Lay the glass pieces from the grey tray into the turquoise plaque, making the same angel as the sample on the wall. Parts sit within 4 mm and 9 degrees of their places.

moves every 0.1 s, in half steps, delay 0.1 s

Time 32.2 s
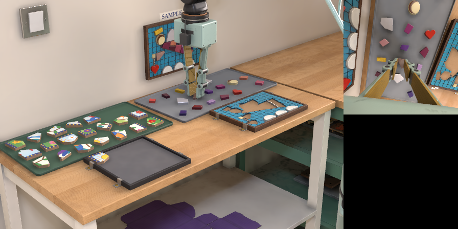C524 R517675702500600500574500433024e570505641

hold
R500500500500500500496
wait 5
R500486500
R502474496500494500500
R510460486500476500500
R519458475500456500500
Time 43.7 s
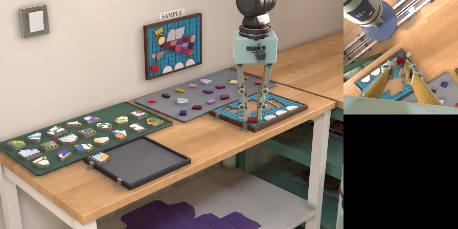C524 R557672644500600500400500504029e594482607

hold
R500500500
hold
hold
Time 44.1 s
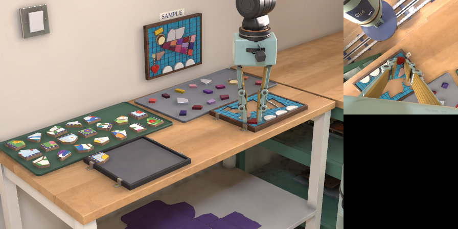C524 R557673644500600500400500504029e594482607

R500500500500500500510
R500500500500500500505
hold
hold
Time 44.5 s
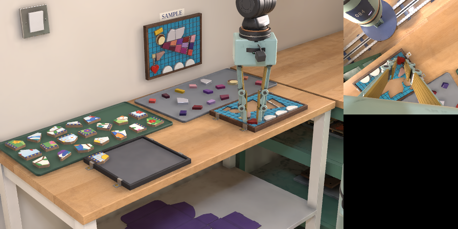C524 R557673644500600500400500504034e594482608

hold
hold
R500488500500502500500
R499476506500506500519
R494468526500518500500
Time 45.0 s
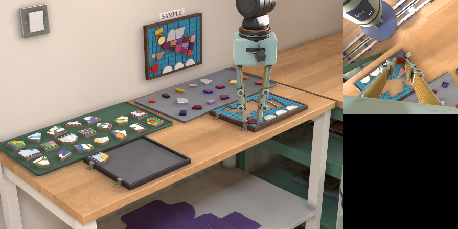C524 R557671644500600500400500505034e596481606

R483468553500534500500
R476476575499550498500
R472486590499562498500
R471496598500566500500
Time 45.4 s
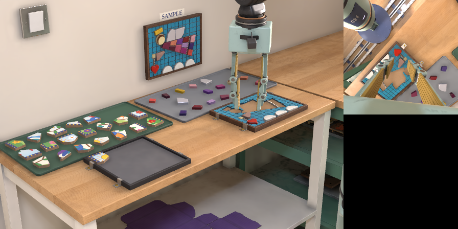C524 R553665656500600499406500533053e596483610

R471498598502568499500
R471500598504568499500
R469502599504568499500
R471502598504566499500
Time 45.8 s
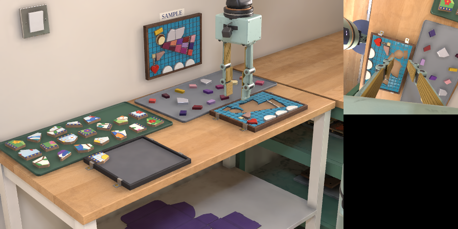C524 R547665677500600498434502575053e591488623

R469502599504566499500
R471502598504568499500
R472502600506568501500
R471504598506566501500
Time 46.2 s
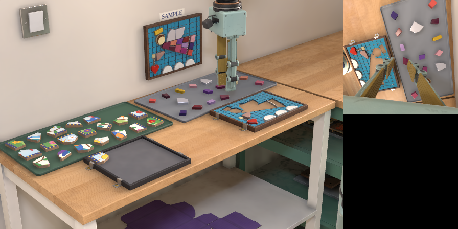C524 R542665696501600498472502596053e588493632

R471500598506566501500
R471502598504566499500
R471504595503566501500
R474514586504558502500
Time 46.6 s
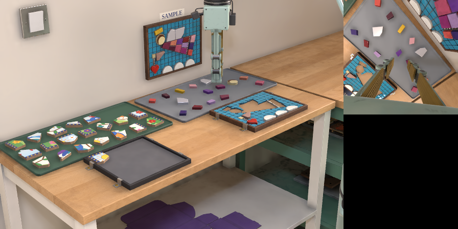C524 R535665719501600498528502596053e582504648

R478524571506548501500
R484528547506532501500
R491526528506518501500
R496514512506508501500
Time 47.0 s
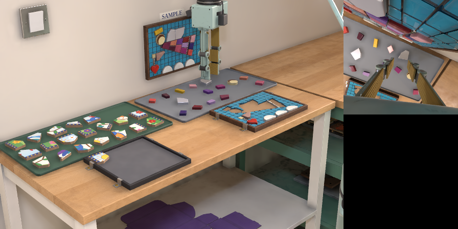C524 R531669732501600498556501583053e579511656

hold
hold
R500500500
hold
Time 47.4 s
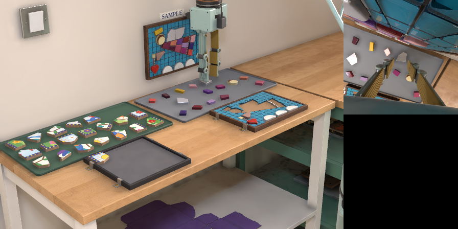C524 R530671733500600500558500581053e579511656

R500506500
R500512500
R500516500
R500516500
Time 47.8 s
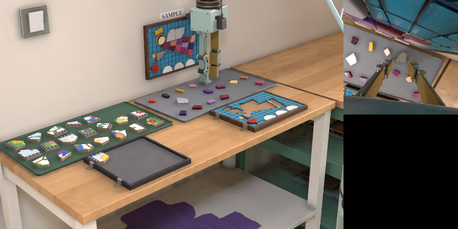C524 R530672733500600500558500581053e578511657

R498512501
R498508501
R500502500
R500500500500500500483
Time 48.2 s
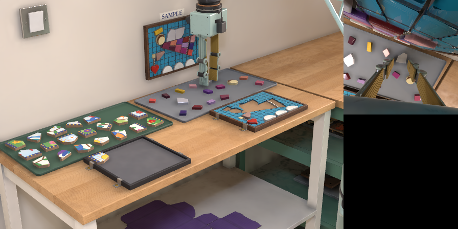C524 R530675733500600500558500581053e578513658

hold
R500500500
hold
hold
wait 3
